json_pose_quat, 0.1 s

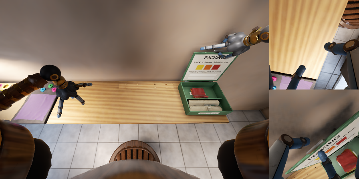R 756 -618 416, 66 0 -76, -76 0 -66, 37, tips 0 -28 179, 146 0 157, 0 28 179, -146 0 157. L 461 413 208, 0 0 -100, -50 -86 0, 79, tips 0 50 179, 146 0 157, 0 -49 179, -146 0 157. Base. Head 0 56. Camera 106 -1 872, 56 0 -83, 0 -100 0
{"right": {"position": [0.756, -0.618, 0.416], "rotation": [0.248, -0.662, 0.663, -0.247], "gripper": 0.037, "thumb": [0.000, -0.028, 0.179], "index": [0.146, 0.000, 0.157], "middle": [0.000, 0.028, 0.179], "ring": [-0.146, 0.000, 0.157]}, "left": {"position": [0.461, 0.413, 0.208], "rotation": [0.002, 0.966, -0.260, 0.002], "gripper": 0.079, "thumb": [0.000, 0.050, 0.179], "index": [0.146, 0.000, 0.157], "middle": [0.000, -0.049, 0.179], "ring": [-0.146, 0.000, 0.157]}, "base": [0.000, 0.000, 0.000], "head": [-0.001, 0.978]}

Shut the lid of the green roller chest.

{"right": {"position": [0.758, -0.619, 0.407], "gripper": 0.038, "thumb": [0.000, -0.029, 0.179], "middle": [0.000, 0.029, 0.179]}, "left": {"rotation": [0.003, 0.966, -0.260, 0.002], "gripper": 0.080, "middle": [0.000, -0.050, 0.179]}}
